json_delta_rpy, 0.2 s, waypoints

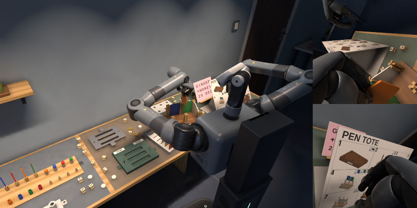R 419 -400 242, -1 0 -100, 82 -57 -1, 15, tips 17 31 124, 25 63 125, 6 62 125, -13 41 66. L 537 -126 233, 30 -7 -95, 22 97 0, 0, tips 17 -38 123, 24 -52 125, 6 -52 124, -14 -42 57. Base. Camera -445 654 1012, 71 -41 -57, -48 -88 2

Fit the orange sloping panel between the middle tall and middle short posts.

{"right": {"position": {"x": -0.1, "y": 0.4, "z": 0.2}, "thumb": {"thumb_x": -0.1, "thumb_y": 0.1, "thumb_z": 0.0}, "index": {"index_x": 0.3, "index_y": 0.3, "index_z": -0.3}, "middle": {"middle_x": 0.0, "middle_y": 0.2, "middle_z": 0.0}, "ring": {"ring_x": -0.2, "ring_y": 0.1, "ring_z": -0.5}}, "left": {"position": {"x": 1.3, "y": -2.0, "z": -15.0}, "rotation": {"roll": -0.1, "pitch": -0.2, "yaw": 0.4}, "thumb": {"thumb_x": 3.1, "thumb_y": -22.1, "thumb_z": -9.8}, "index": {"index_x": -1.0, "index_y": 14.6, "index_z": -6.3}, "middle": {"middle_x": 0.0, "middle_y": 9.6, "middle_z": -5.1}, "ring": {"ring_x": 0.2, "ring_y": 0.4, "ring_z": 0.2}}, "base": {"forward": -0.1, "left": 0.0, "turn_left": 0.0}}
